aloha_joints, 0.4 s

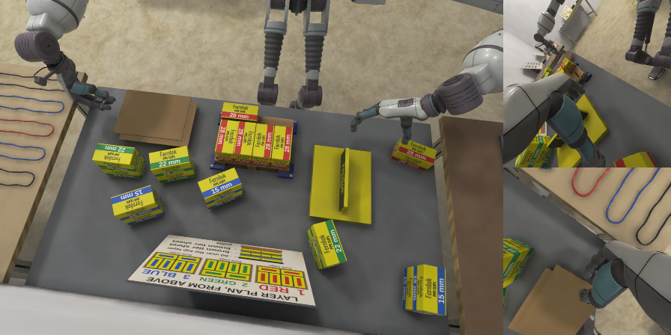R joints 128 103 -98 96 107 -87 85, 481 -656 91, 4 82 -57, -3 -57 -82, 26, tips 21 35 153, 30 81 154, 6 81 154. L joints 121 78 -88 126 117 -59 -72, 555 247 120, 25 -9 -96, 27 96 -2, 119, tips 22 23 147, 30 -139 148, 6 -139 149. Torso joints 310. Camera 1075 -135 1037, -38 -2 -93, -6 100 1
[2.105, 1.367, -1.535, 2.194, 2.041, -1.027, -1.259, 1.00, 0.022, 0.023, 0.147, 0.030, -0.139, 0.148, 0.006, -0.139, 0.149, 2.241, 1.796, -1.709, 1.683, 1.864, -1.524, 1.489, 0.22, 0.021, 0.035, 0.153, 0.030, 0.081, 0.154, 0.006, 0.081, 0.154, 0.310]

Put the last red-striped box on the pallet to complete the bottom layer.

[2.042, 1.456, -1.494, 2.041, 2.143, -1.169, -1.533, 1.00, 0.022, 0.023, 0.147, 0.030, -0.139, 0.148, 0.006, -0.139, 0.150, 2.241, 1.796, -1.709, 1.683, 1.864, -1.524, 1.489, 0.22, 0.021, 0.035, 0.153, 0.030, 0.081, 0.154, 0.006, 0.082, 0.154, 0.310]
